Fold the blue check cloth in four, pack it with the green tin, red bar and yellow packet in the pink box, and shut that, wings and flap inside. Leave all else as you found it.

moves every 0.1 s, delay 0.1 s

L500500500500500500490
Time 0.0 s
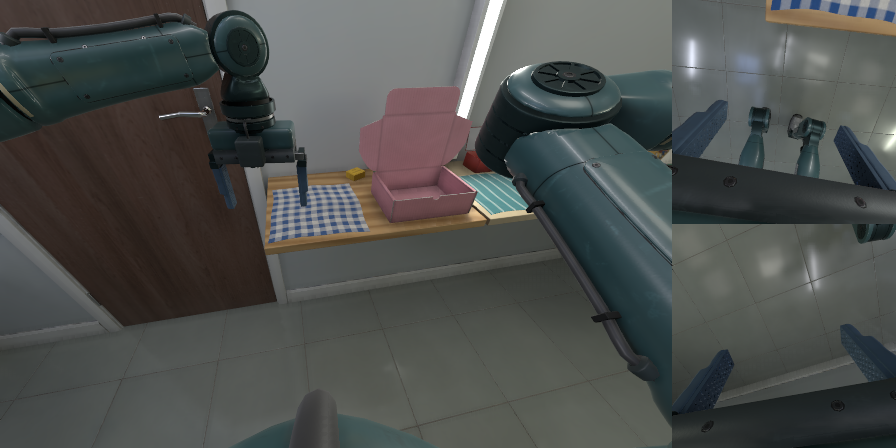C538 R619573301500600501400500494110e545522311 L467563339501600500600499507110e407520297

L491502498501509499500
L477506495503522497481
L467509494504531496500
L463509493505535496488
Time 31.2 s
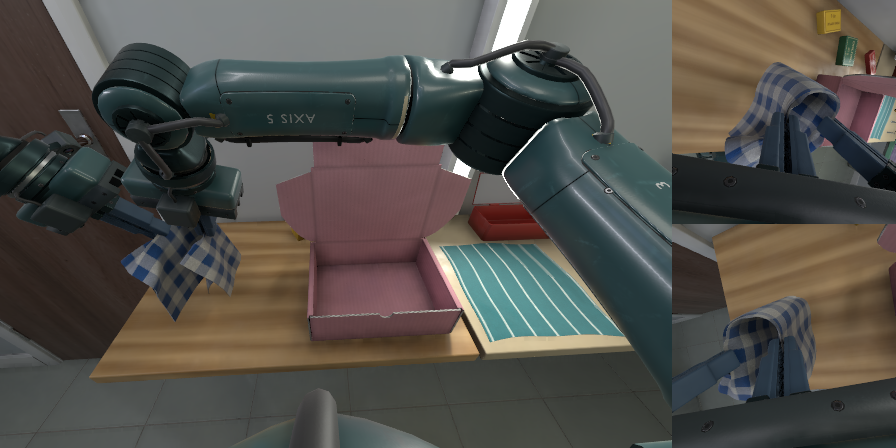C538 R447565325475590535597524507003e536519308 L431565323549582529585447507003e364542249

hold
hold
hold
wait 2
R515498502 L516497502
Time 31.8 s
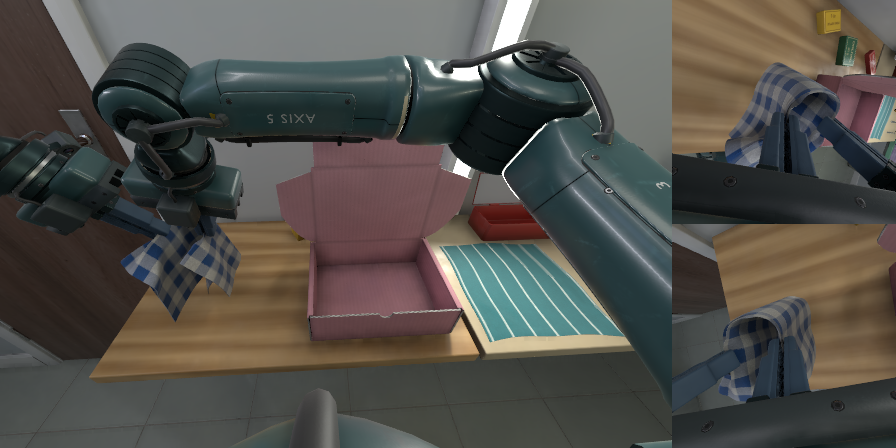C538 R447565325475590535597524507003e536519308 L431565323549582529585447507003e364542249

R531496504499500500500 L534494504501500500500
R545496507 L548494506e511490533
R550499506 L552497506501501500500e514487536
R552505505499499499500 L554502505
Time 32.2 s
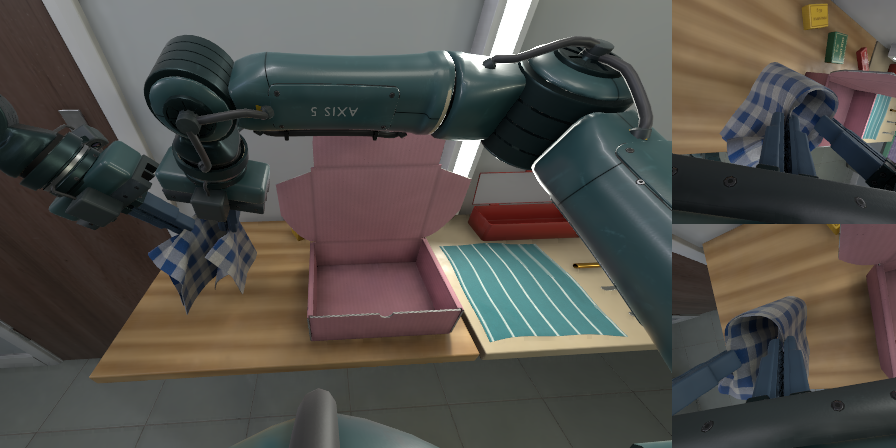C538 R461564327475591534597524506003e553519311 L446564325549582530585447506003e368538261

R554510505499499498500 L555507505500500498500
R553515505500500498500 L554512504
R552518504500501498500 L552516503500500498500
R549522503500500497500 L549519502501500497500e525498532
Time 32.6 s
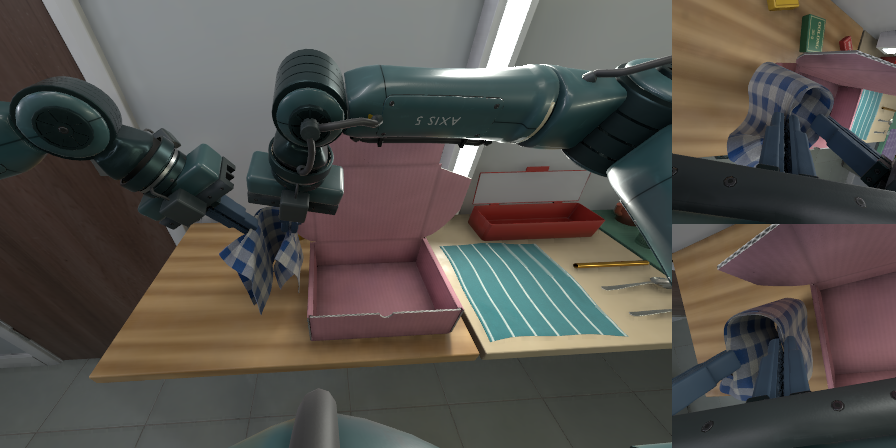C538 R481568328476591534597523507003e569522310 L466566327550581529584446506003e376536274

R546526503500500496500 L546522503e526499530
R541529503500500496500 L540524503500500498500e525503527
R537531502500500496500 L536526502500500498500
R534532502500500495500 L533527502500500497500
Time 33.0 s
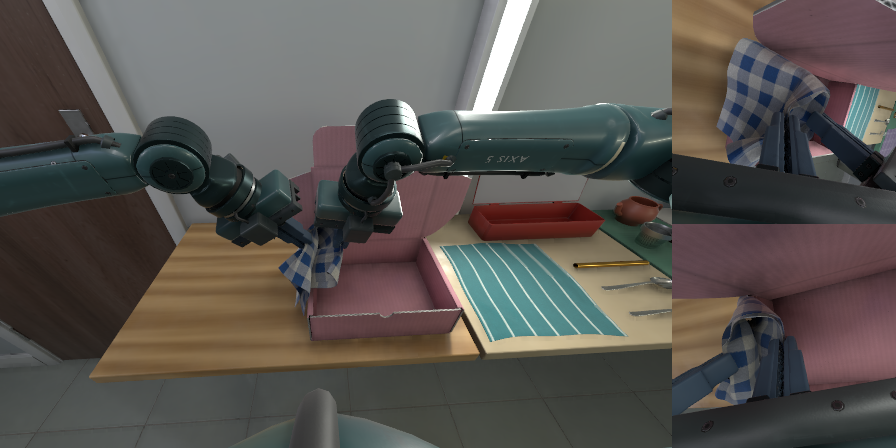C538 R503580330481592534598518507003e590530305 L488577329553580529582444505003e389537290

R533533502500500495500e522512490 L532528502
R531531502500500495500 L530527502501500498500
R529528501500501496500 L529525501501500498500
R528525502500501496500 L527524502500500498500
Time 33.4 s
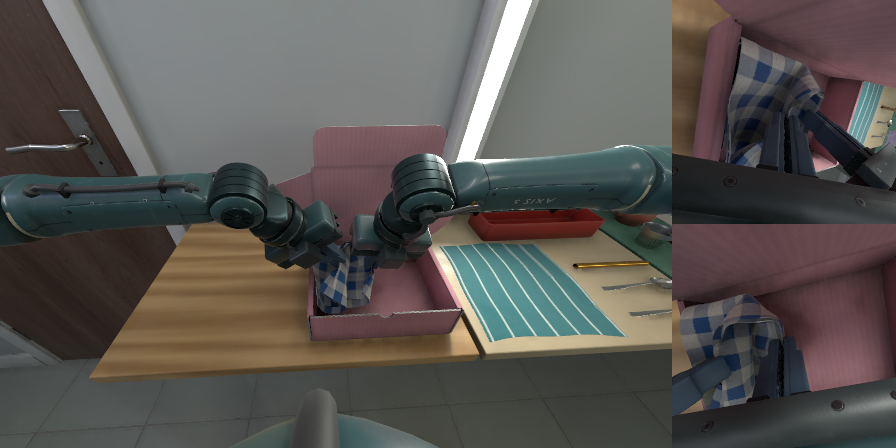C538 R516594331487593534599511507003e599536301 L501589329555578530581441505003e400543298

R529524502500500496500 L527523502500500498500
R528522502501500497500 L526522502500500498500
R524519501501500497513 L523519501500500498500e520511509
R516511501 L514511500
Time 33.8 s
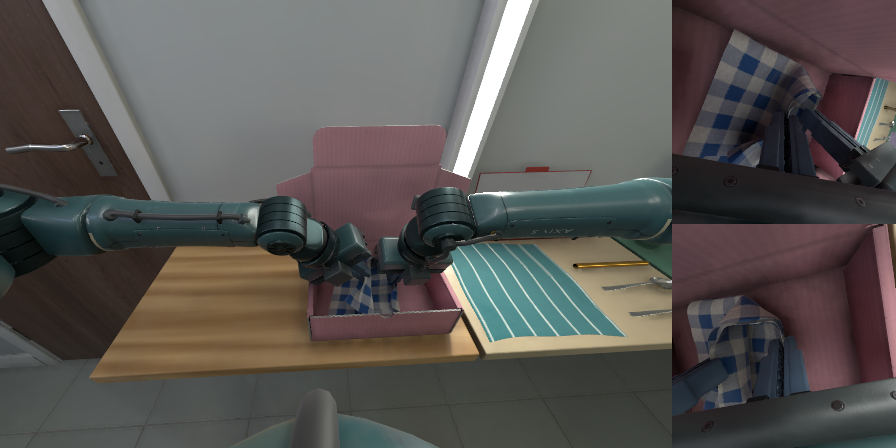C538 R528604331492593535600506507003e606541295 L513599330557577529579439505003e409549303

R508502501500500499516
R504494500
R504488500 L499500500
R505480499e504488494
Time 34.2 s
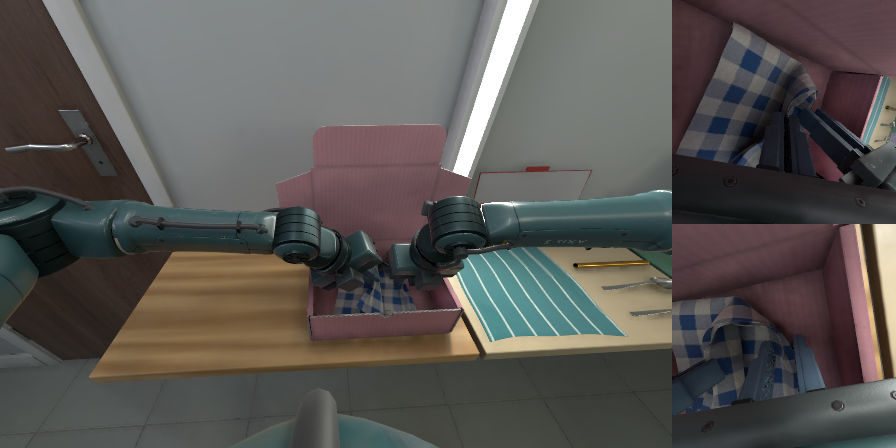C538 R532604332493593535600505507020e608541293 L515600330557576530579439505003e410549304

R505471498 L502501500
R508462497 L512503501
R515457496 L523506502
R528462495 L529507502
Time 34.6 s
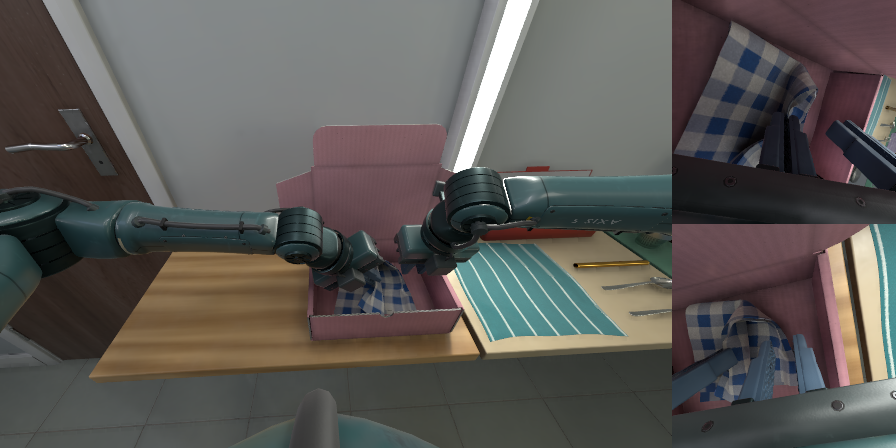C538 R534593331493593535600505507020e610536290 L517601330558576530579439505003e412550304

R538471495 L530507502
R545478494 L530507502e530504507
R546484494e525507458 L526507501500499500513
R541488495 L517503501
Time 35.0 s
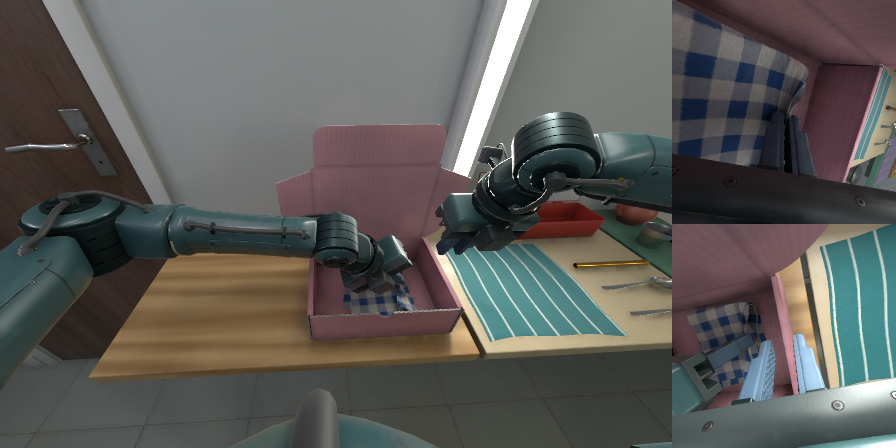C538 R552578328493593535600505507020e623536271 L531604331557576530579439505003e427552308

R531491496 L507500500500500500516
R517495498 L502497501
R506498500 L501495500
L501497500
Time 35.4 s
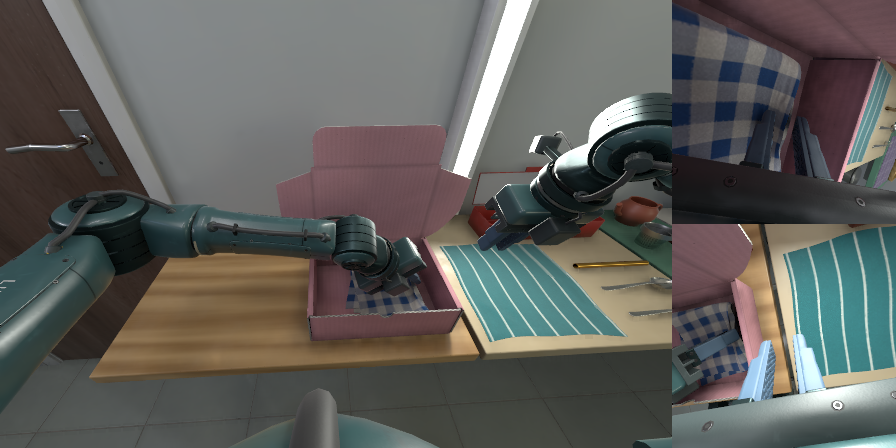C538 R562575327492593535600505507020e626538264 L534605332557577530579439505020e429553308

hold
hold
hold
R502500509501486501505 L497486500
R504500518502471502510 L493471499501501500503
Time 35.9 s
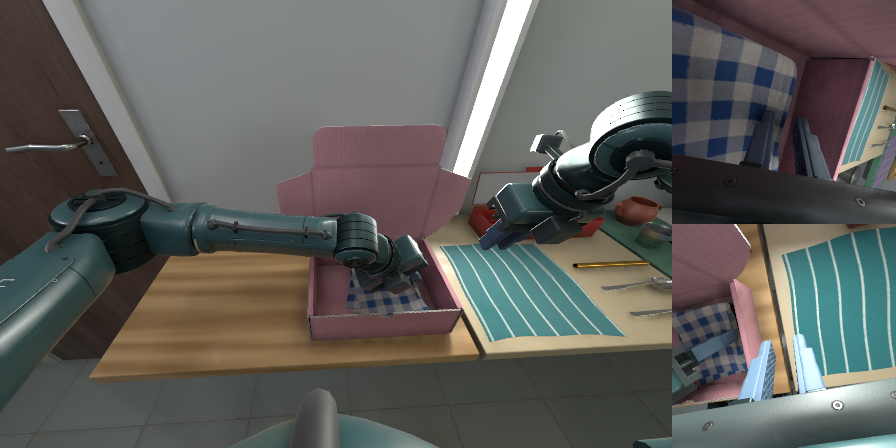C538 R563575327493593535600505507020e626538264 L535604332557576530579439505020e430552308

R505499521502465503500 L482464499502503502500
R504499521502463503505 L468466499503506504503
R504501521503463503500 L454476500504511507500e461477489
R504505522503464503505 L446487499506514510504
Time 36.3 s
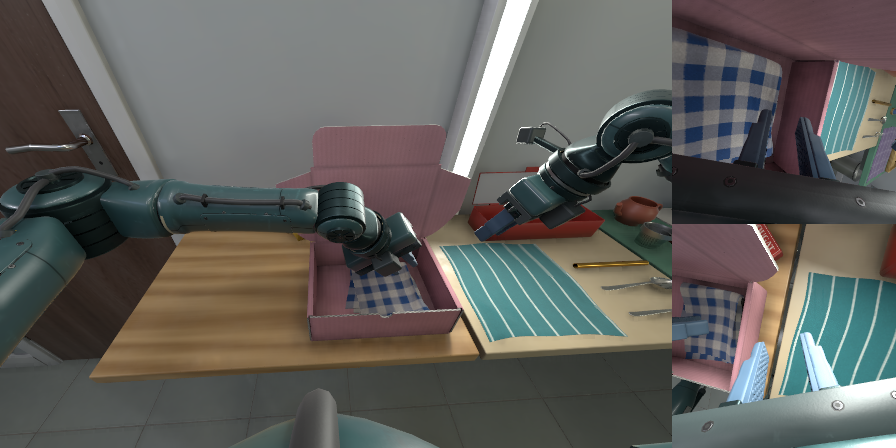C538 R565575335474592529585508552035e627540263 L527590331556577529581441500026e422545307

R505510526503470503500e493497517 L442493498507516511500
R505515530502477502506e490497523 L441495498507516511504
R505523537502486501500 L440496499506516511500
R503532543501494500507 L440496499506515511503
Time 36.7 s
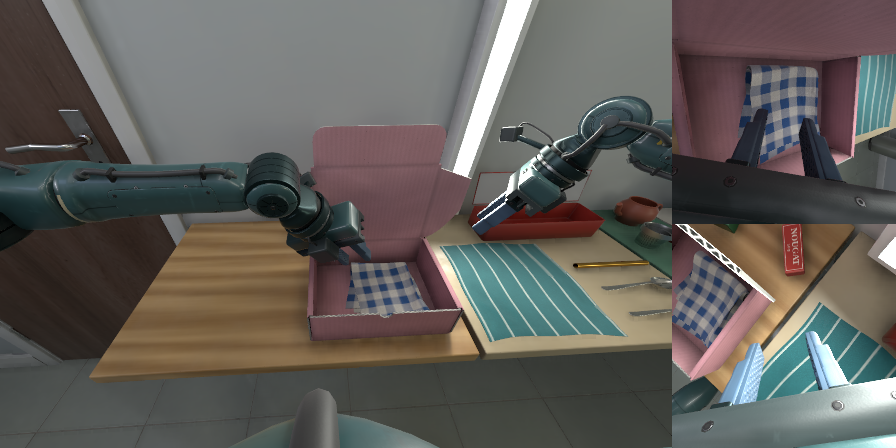C538 R567580348458589517552508585046e622541274 L500586330550583525586456474034e398538297

R498536546 L440496499506515511500
R489535545501498500500 L441496501507516511505
R471526538504489503500 L441496508508518512500e472498472
R455513529507479507500 L445497518508519513509e481497479
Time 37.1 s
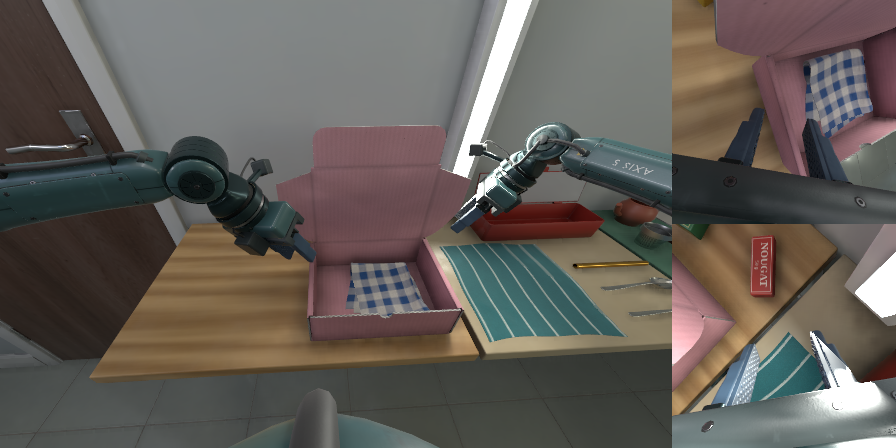C538 R564594367456589515547508588053e612545290 L475584330542588523583474451042e383538284

R444501518509475508500 L459499533506519512500e498498497
R441494509509475508503 L474501547504519512507
R447491505508478507500 L488503555504518511500
R458493503506483505500 L497504558504517510507
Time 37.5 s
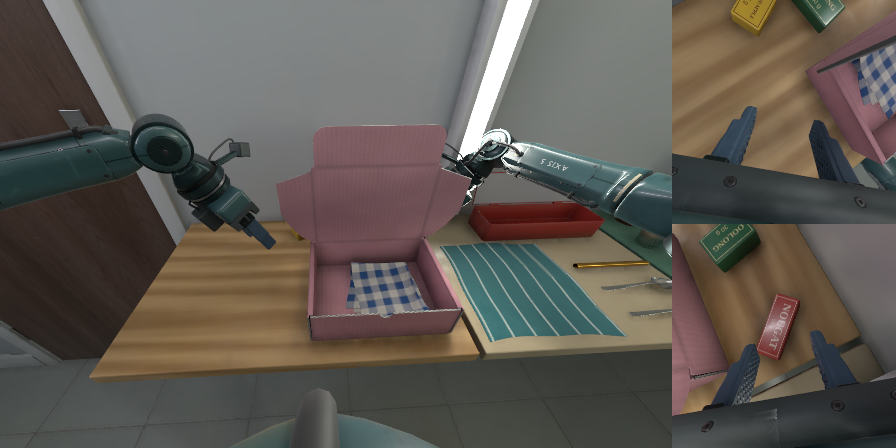C538 R541594374443582507512500599056e599548301 L459583346533592520569492428057e387537288

R476496501503491503500 L506507557504517509500
Re494497502 L514510554504516509500e549500533
L528515544503510506500
R501499500500500500500 L539519532
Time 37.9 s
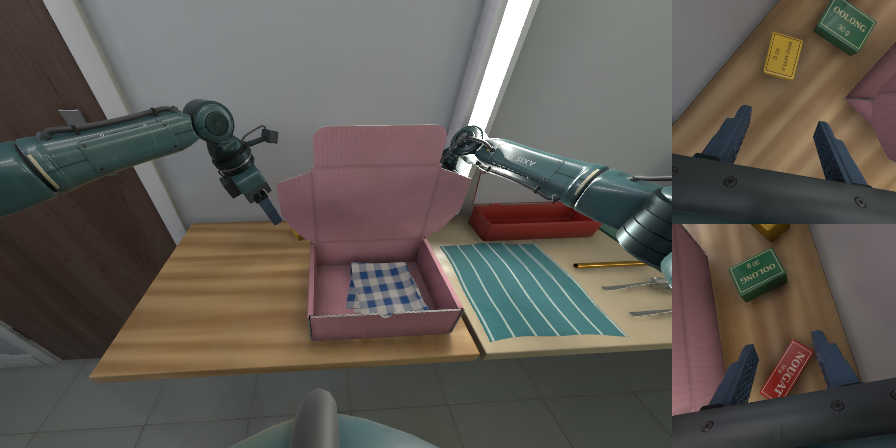C538 R532593374439579503501497600056e596548303 L461585366526595518552502414064e401538298

L540520520
L533515512
L519509506
L507503502
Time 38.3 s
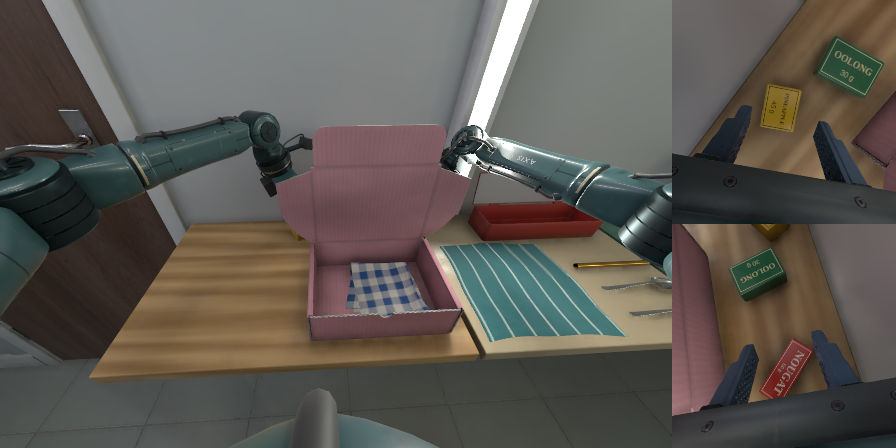C538 R532593374439579503501497600056e596548303 L476592376525595518549504413064e418542306

R499500500 L501501500500500500500
hold
hold
R507505499499506498515 L497511501500497499500
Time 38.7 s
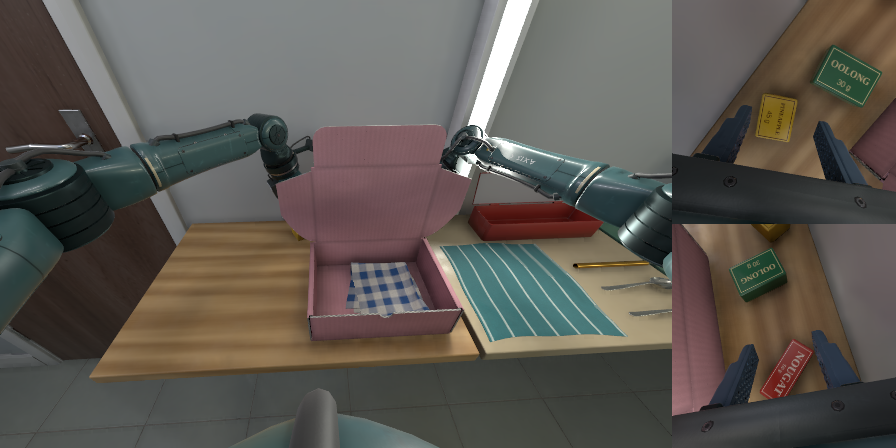C538 R532593374439579503501497600056e596548303 L477593376524595518549504413064e420542306

R513511497498512497525 L494522502499493498500
R514515497499513497500 L494527502499494498500e495512499
R510518498499510497500 L496526501500496498500e496510500
R505520499499506498500 L498524501
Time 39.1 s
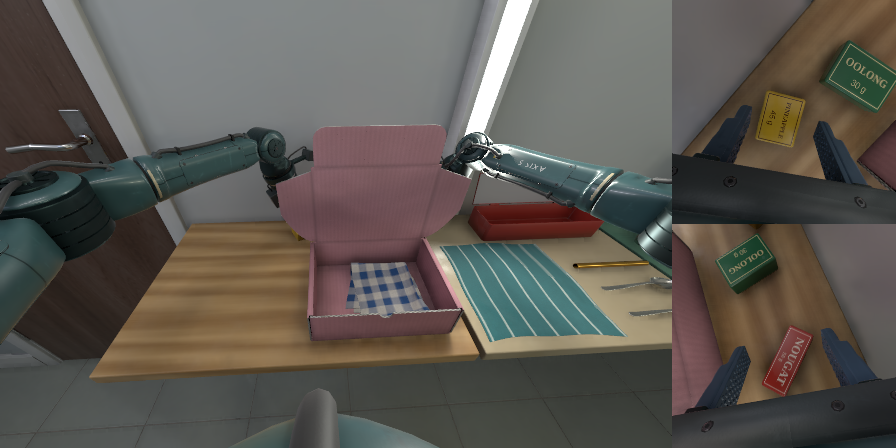C538 R536597373443581509514498599078e600548300 L476601377525595519555502416064e418546306

R502522499 L500521500
R501521500 L501512500
R500519500
R499512500
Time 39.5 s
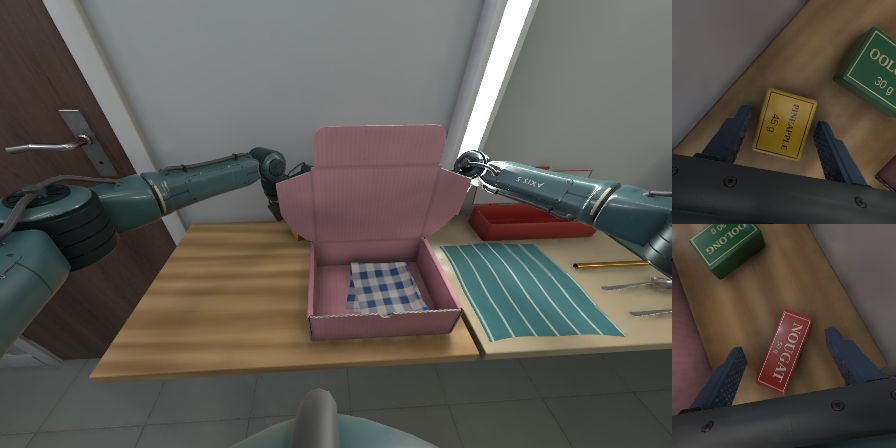C538 R538606373445582512519499598081e601552300 L475609377526595520556502417064e418550306

hold
hold
R501500500500500500497 L500500500500500500497
hold
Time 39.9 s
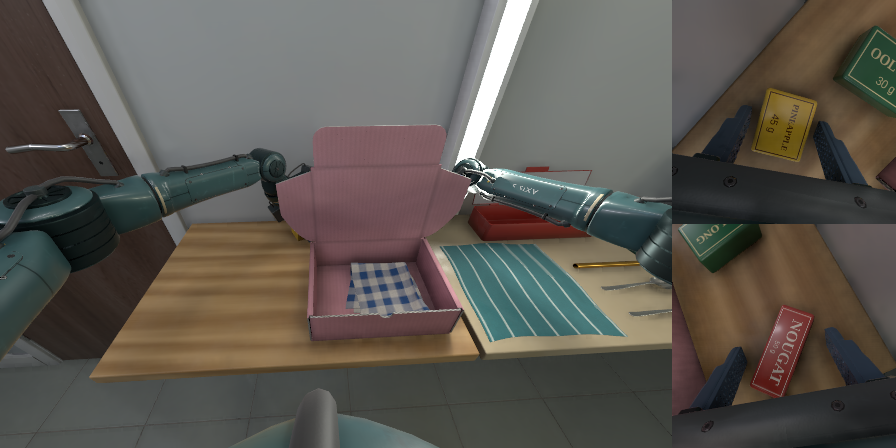C538 R538608373445582512519499598080e601553300 L475609377526595520556502417064e418550306

R500500500500500500497 L500500500500500500497
hold
R500500500500500500497 L500500500500500500497
hold
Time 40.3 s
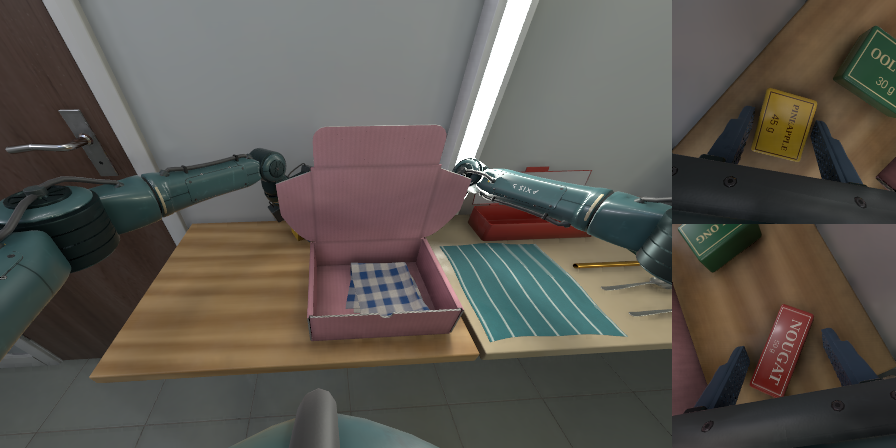C538 R538608373445582512519499598072e601553300 L475609377526595520556502417056e418550306

R500500500500500500497 L500500500500500500497
hold
R500500500500500500497 L500500500500500500497
hold
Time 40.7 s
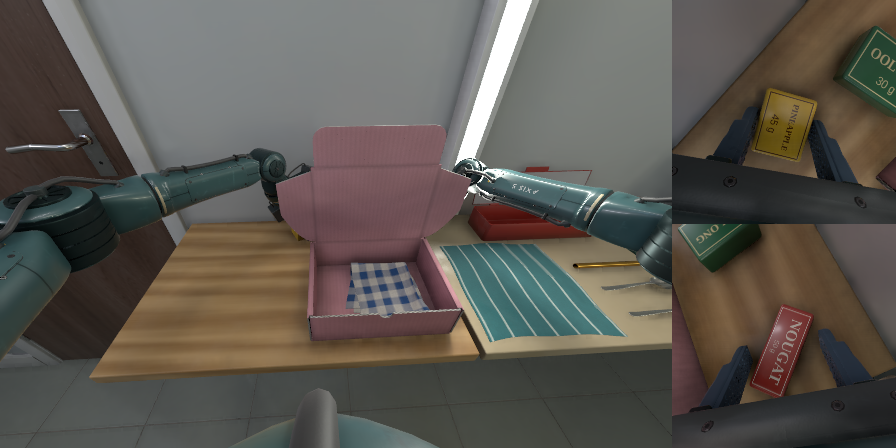C538 R538608373445582512519499598066e601553300 L475609377526595520556502417050e418550306

R500500500500500500497 L500500500500500500497
hold
R500500500500500500497 L500500500500500500497
hold
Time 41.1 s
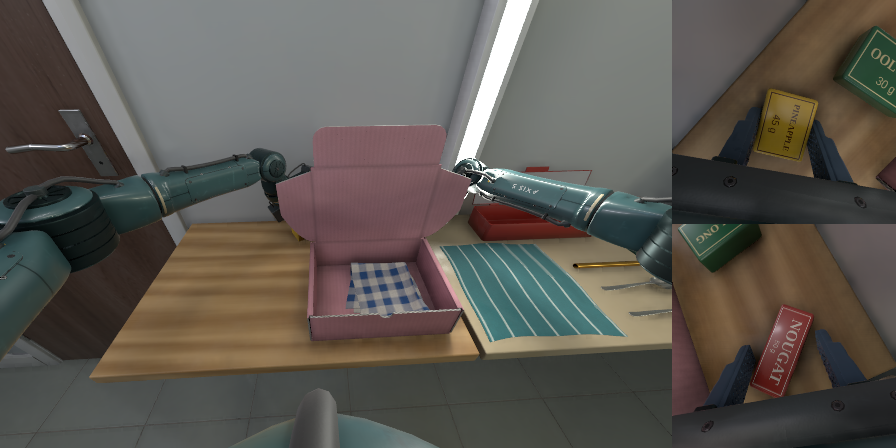C538 R538608373445582512519499598063e601553300 L475609377526595520556502417047e418550306

R500500500500500500497
L500500500500500500497
R500500500500500500497
hold
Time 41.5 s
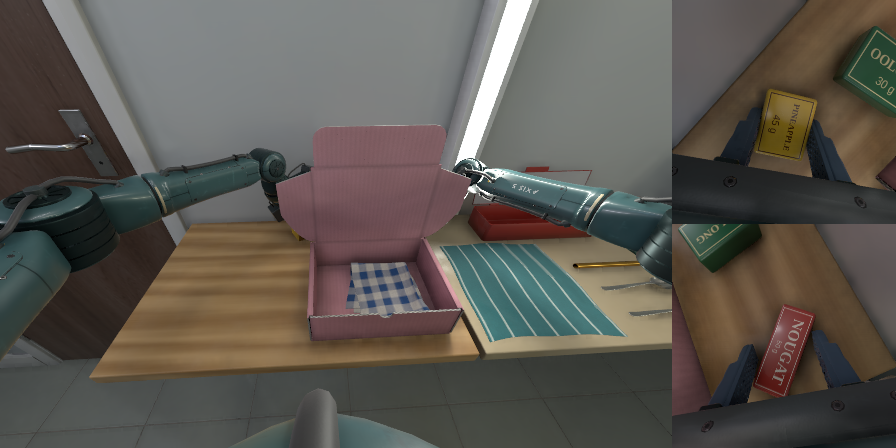C538 R538608373444582512519499598057e601553300 L475609377526595520556502417045e418550306

R500500500500500500497
hold
R500500500500500500497
hold
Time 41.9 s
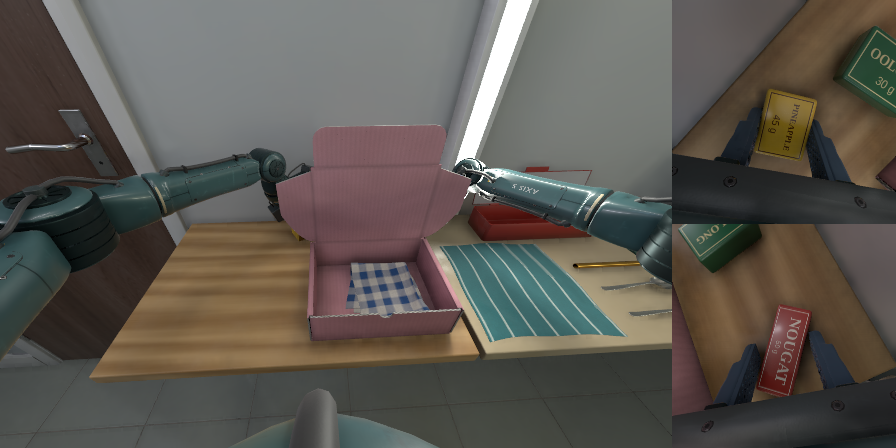C538 R538608373444582512519499598051e601553300 L475609377526595520556502417045e418550306

R500500500500500500497
hold
R500500500500500500497
hold
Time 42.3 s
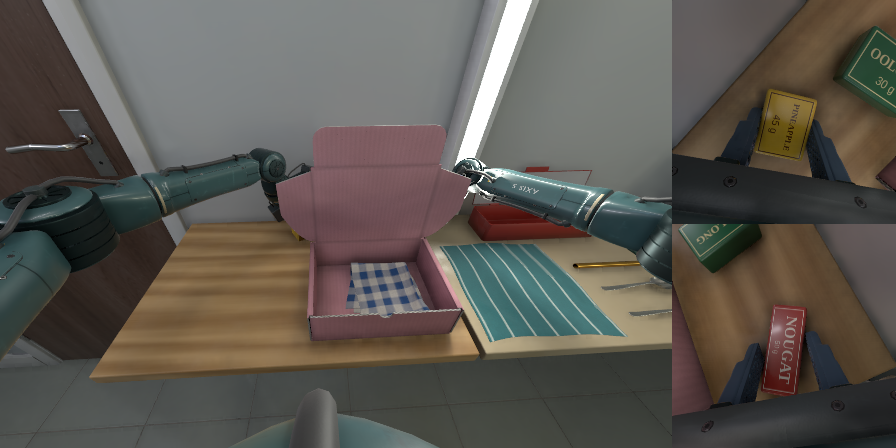C538 R538608373444582512519499598045e601552300 L475609377526595520556502417045e418550306

R500500500500500500497
hold
R500501500500500500497
hold
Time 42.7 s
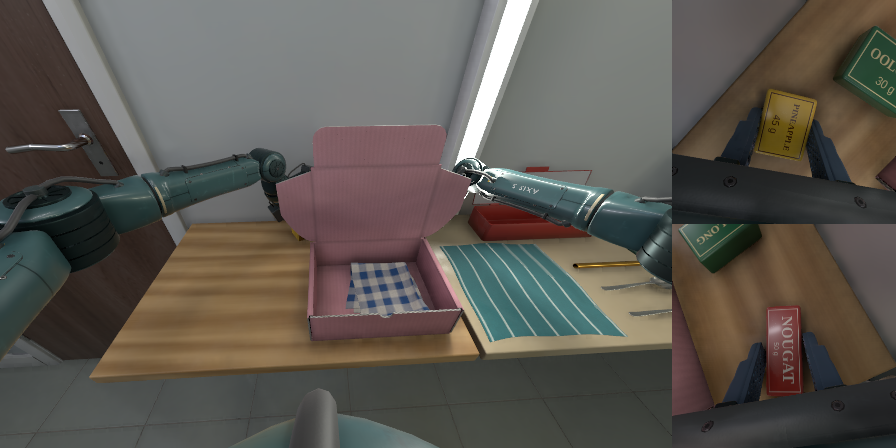C538 R538608373444582512519499598039e601552300 L475609377526595520556502417045e418550306

R500501500500500500497
R500500500
R500500500500500500497
hold
hold
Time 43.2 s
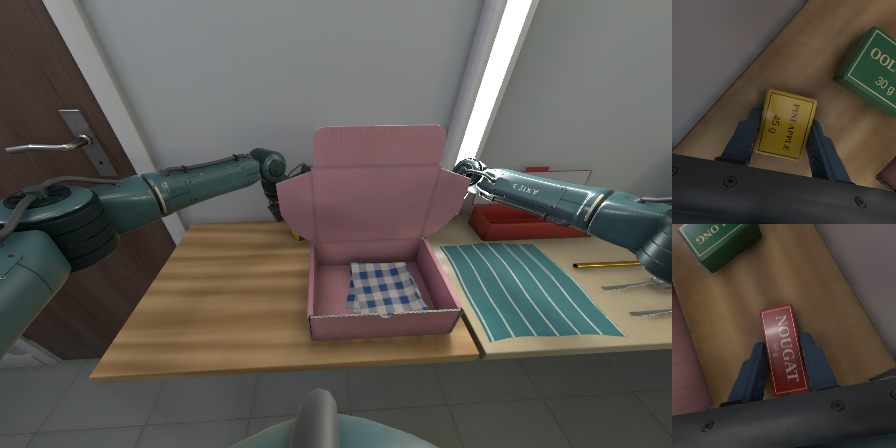C538 R538608373444582512519499598033e601553300 L475609377526595520556502417045e418550306

hold
R502486500 L499486500
R507474499 L495473497
R525474498500498499500 L483465489500497501500
R545485496500496499500 L470467480499494501500e465478486
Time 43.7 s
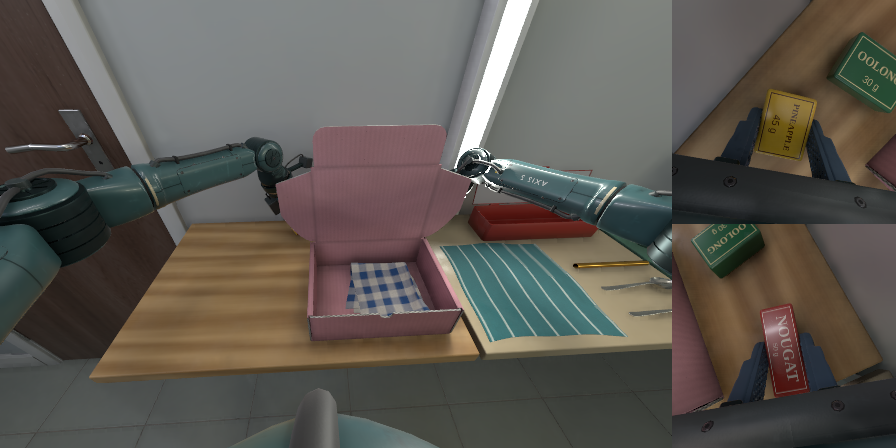C538 R540602373445582512519499598033e602550299 L474602376526595520556502417045e417547306

R558493495500496499500 L462469472499493501500e456478479
R560496493500496498500 L461471465499493501500e454480473
R559495486500495498500 L469472456499492501500
R550490477500494498500 L482473449499492500500
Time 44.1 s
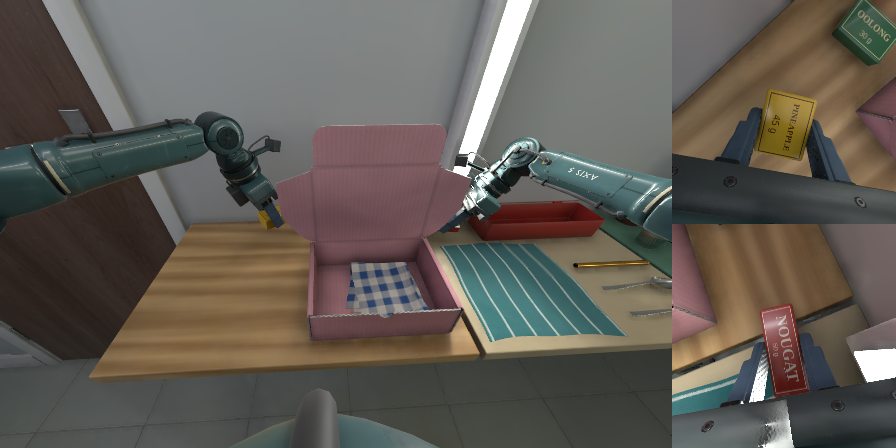C538 R567598369446584508511498599033e611548290 L458587360522595522566502425045e395536294

R523484464500493498500e524491473 L496476444499493500500
R492479454500492498500e522488470 L507480443498493501500
R473477449500492498500 L519485444498493501500
R466479450499493498500 L530491451499491501500
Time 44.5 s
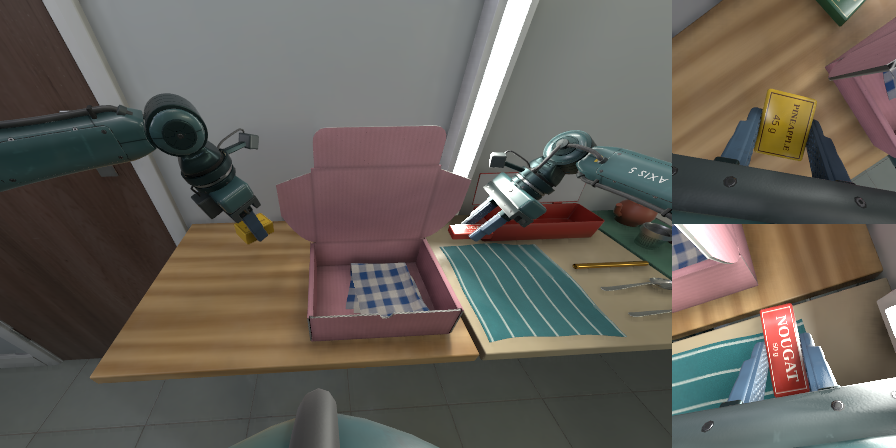C538 R569590351448585503501497600033e620545278 L460579337519596523574502432045e386531286

R463479451499494498500 L543500468500483500500
R464479453499494499500 L553509486500475500500
R467481458499494499500 L557517500500474500500e557488535
R472484464499495499500 L557520509501475499500e563493532
